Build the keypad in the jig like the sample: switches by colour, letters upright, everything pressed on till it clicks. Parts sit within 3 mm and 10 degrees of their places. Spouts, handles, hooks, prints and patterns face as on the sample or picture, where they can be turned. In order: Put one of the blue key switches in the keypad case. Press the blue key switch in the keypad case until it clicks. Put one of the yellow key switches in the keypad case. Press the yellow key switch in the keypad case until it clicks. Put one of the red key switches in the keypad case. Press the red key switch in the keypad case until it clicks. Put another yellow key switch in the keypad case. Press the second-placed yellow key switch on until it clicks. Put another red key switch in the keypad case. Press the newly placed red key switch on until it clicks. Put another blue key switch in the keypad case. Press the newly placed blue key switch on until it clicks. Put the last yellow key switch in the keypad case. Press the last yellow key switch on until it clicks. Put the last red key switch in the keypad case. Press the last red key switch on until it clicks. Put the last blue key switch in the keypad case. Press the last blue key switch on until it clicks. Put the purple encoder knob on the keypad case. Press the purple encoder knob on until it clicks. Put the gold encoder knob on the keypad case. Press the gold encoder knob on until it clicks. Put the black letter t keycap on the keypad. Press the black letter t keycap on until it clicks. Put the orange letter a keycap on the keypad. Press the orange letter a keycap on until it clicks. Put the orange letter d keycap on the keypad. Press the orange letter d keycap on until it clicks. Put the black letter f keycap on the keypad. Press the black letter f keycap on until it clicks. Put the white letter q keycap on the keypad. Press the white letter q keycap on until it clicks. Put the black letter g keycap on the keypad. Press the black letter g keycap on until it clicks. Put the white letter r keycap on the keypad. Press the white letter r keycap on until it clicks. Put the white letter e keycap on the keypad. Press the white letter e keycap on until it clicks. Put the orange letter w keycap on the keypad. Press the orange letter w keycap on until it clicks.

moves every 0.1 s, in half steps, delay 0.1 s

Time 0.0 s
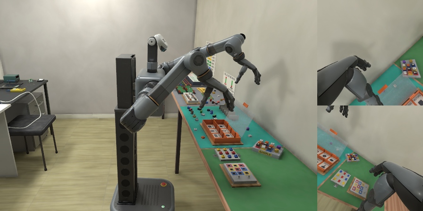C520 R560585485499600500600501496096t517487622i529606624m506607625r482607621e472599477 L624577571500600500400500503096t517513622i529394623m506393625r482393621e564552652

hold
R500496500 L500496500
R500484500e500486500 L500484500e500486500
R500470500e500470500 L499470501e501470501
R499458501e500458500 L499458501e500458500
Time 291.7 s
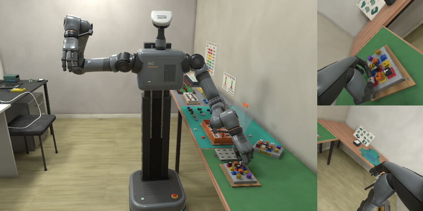C520 R398554528500600501514501401096t517487622i529606623m506607625r482607621e373568612 L596652479521598501471505596004t517470608i525442609m506456566r487458558e590618591

Lt499503500i500497500
L500500500501500501500t500503500i500497500
L500500500i500495500m500500503r500501503
Lt500499500m500500506r500501505
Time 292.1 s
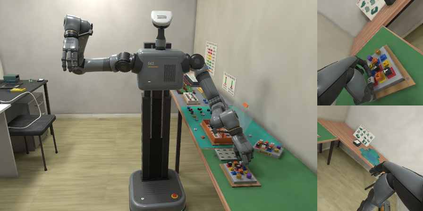C520 R398554528500600501514501401096t517487622i529606623m506607625r482607621e373568612 L596652479521598502471505596009t517473607i525440609m506456566r487458558e590618591

L500498500503500500500t500498500m500500506r500501506
L500492500504500502500m500500505r500501505
L501482499507498507500m500500504r500500504
L503474503511498515500
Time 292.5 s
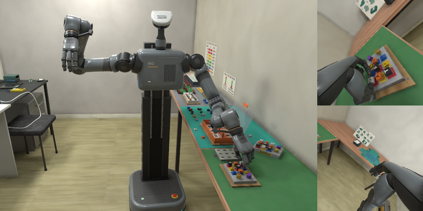C520 R398554528500600501514501401096t517487622i529606623m506607625r482607621e373568612 L596651479520598503471503596010t517472608i526436609m506456572r487460564e590618590

L499478523511498517500
L497488544511498517500r500500501
L498498542513498518500
L500502530513498518500
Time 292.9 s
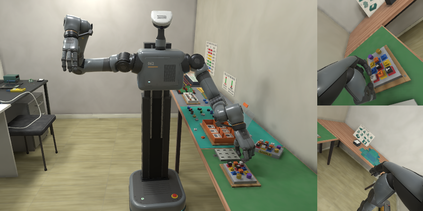C520 R398554527500600501514501401096t517487622i529606623m506607625r482607621e373568612 L595647484508599511470492595009t517472607i526436609m506456575r487459566e591617591

L499510514509498513500
L500518503505500509500
L501524499
L500530500501500501500
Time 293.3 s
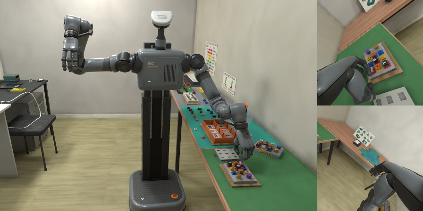C520 R398554527500600501514501401096t517487622i529606623m506607625r482607621e373568612 L595650488498598518470482594009t517472607i525436609m506456575r487459567e591617591

L500538503
L498544504
L500546506
L500540506i500496503
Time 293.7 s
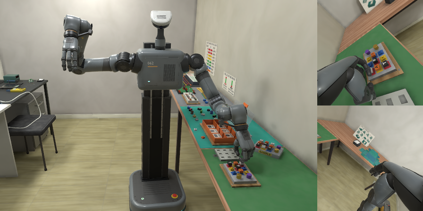C520 R397553529500600500514500401096t517487622i529606623m506607625r482607621e373568612 L595651488498599515470486594008t517472607i525439606m506456575r487459567e590618592

L501520507i500495504
L500502508i500494505
L501492504503500500500
L501486501493500498500
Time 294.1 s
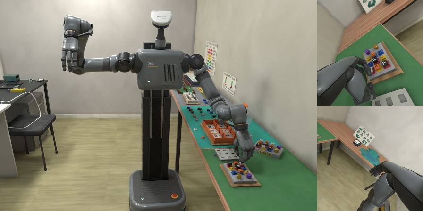C520 R398554528500600501514500401096t517487622i529606623m506607625r482607621e373568612 L595650488498599516470484594009t517472607i525436609m506456575r487459567e590618592

L510484502483500496500i500498501
L518488502476500495500i500501499e511508539
L514494501482500498500i500502498
hold
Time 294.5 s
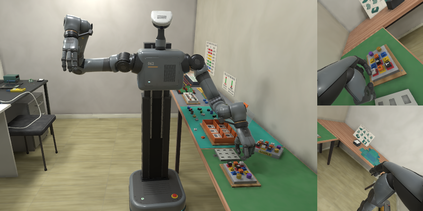C520 R398554528500600501514501401096t517487622i529606623m506607625r482607621e373568612 L597648488500600505470496595010t517472607i526434611m506456575r487459567e592620597

hold
hold
L496490504500502497500t500503500i500497500
L493480510499504493500
